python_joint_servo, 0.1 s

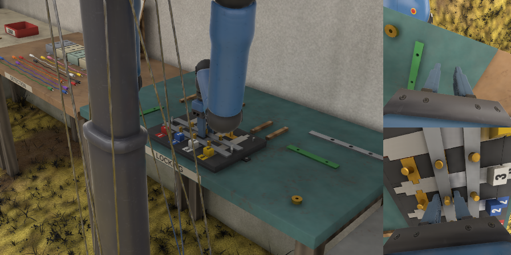R joints -53 6 93 0 -99 -37, 316 102 36, 0 0 -100, -100 -1 0, 31. L joints 65 -2 112 0 -111 -57, 221 521 90, -1 0 -100, -14 99 0, 31. Torso joints 787. Base. Camera -710 -920 769, 61 65 -44, 73 -68 0
right.servo_j([-0.932, 0.111, 1.622, -0.001, -1.736, -0.648])
right.gripper.move(0.031)
left.servo_j([1.135, -0.028, 1.955, -0.004, -1.932, -0.995])
left.gripper.move(0.031)
torso.move(0.787)
base.move(0.000, 0.000, 0.000)

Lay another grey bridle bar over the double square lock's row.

right.servo_j([-0.931, 0.112, 1.652, -0.002, -1.767, -0.649])
